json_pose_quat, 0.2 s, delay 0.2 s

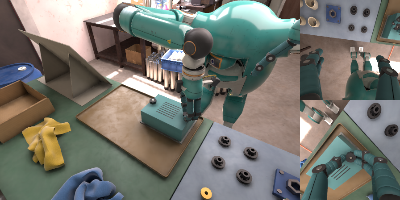R 482 -41 90, -1 -1 -100, 74 67 -1, 18, tips 0 -18 145, 12 17 146, -12 17 146. L 394 180 241, 0 0 -100, 0 -100 0, 126, tips 0 75 145, 12 -74 147, -12 -74 147. Base. Camera 873 73 477, -64 -43 -64, -52 85 -5
{"right": {"position": [0.482, -0.041, 0.090], "rotation": [0.002, -0.407, -0.913, 0.006], "gripper": 0.018, "thumb": [0.000, -0.018, 0.145], "index": [0.012, 0.017, 0.146], "middle": [-0.012, 0.017, 0.146]}, "left": {"position": [0.394, 0.180, 0.241], "rotation": [0.001, 1.000, 0.000, 0.000], "gripper": 0.126, "thumb": [0.000, 0.075, 0.145], "index": [0.012, -0.074, 0.147], "middle": [-0.012, -0.074, 0.147]}, "base": [0.000, 0.000, 0.000]}

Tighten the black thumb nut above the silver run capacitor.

{"right": {"position": [0.484, -0.042, 0.090], "rotation": [0.002, -0.783, -0.622, 0.005], "gripper": 0.002, "thumb": [0.000, -0.006, 0.141], "index": [0.012, 0.008, 0.143], "middle": [-0.012, 0.011, 0.144]}}
